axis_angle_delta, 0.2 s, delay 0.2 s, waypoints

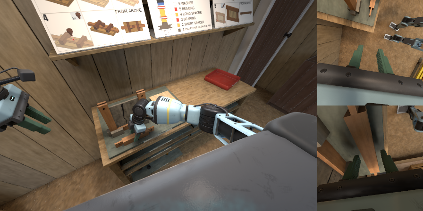R 476 -15 64, -5 33 -94, -99 -16 -1, 50. L 415 228 365, 5 -23 -97, -98 -19 0, 34. Base. Head -20 45. Camera 97 -28 659, 67 -24 -71, -34 -94 0

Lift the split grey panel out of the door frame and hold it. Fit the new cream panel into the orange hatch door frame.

right position: 0.5 -1.2 4.0; rotation: -0.04 0.94 -0.35 0.2; gripper: 5.3
left position: 0.0 0.1 0.0; rotation: -0.73 -0.10 -0.68 0.8
base: 0.0 0.0 0.0
head: 0.1 0.0
